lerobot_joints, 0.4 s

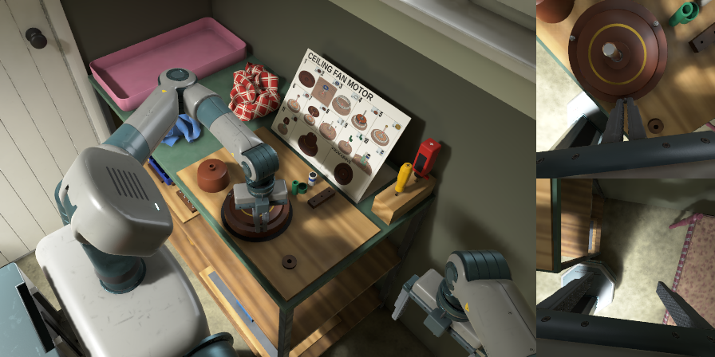R joints -30 125 36 127 -65 73 -127, 448 -337 245, 0 0 -100, 0 -100 0, 128. L joints 82 40 -89 134 -97 91 -27, 430 153 71, 0 0 -100, 86 -51 0, 8. Torso joints 661. Base. Camera 28 -390 1075, 40 51 -76, 79 -62 0
{"right_j1.pos": -29.7, "right_j2.pos": 125.3, "right_j3.pos": 35.6, "right_j4.pos": 127.3, "right_j5.pos": -65.0, "right_j6.pos": 72.6, "right_j7.pos": -127.0, "right_grip.pos": 100, "left_j1.pos": 81.9, "left_j2.pos": 40.3, "left_j3.pos": -89.0, "left_j4.pos": 133.7, "left_j5.pos": -97.3, "left_j6.pos": 91.2, "left_j7.pos": -27.1, "left_grip.pos": 6, "t1.pos": 661.0, "forward.pos": 0.0, "left.pos": 0.0, "turn_left.pos": 0.0}

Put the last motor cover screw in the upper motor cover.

{"right_j1.pos": -29.7, "right_j2.pos": 125.3, "right_j3.pos": 35.6, "right_j4.pos": 127.3, "right_j5.pos": -65.0, "right_j6.pos": 72.6, "right_j7.pos": -127.0, "right_grip.pos": 100, "left_j1.pos": 81.3, "left_j2.pos": 40.4, "left_j3.pos": -89.4, "left_j4.pos": 133.7, "left_j5.pos": -98.3, "left_j6.pos": 90.9, "left_j7.pos": -27.2, "left_grip.pos": 0, "t1.pos": 661.0, "forward.pos": 0.0, "left.pos": 0.0, "turn_left.pos": 0.0}
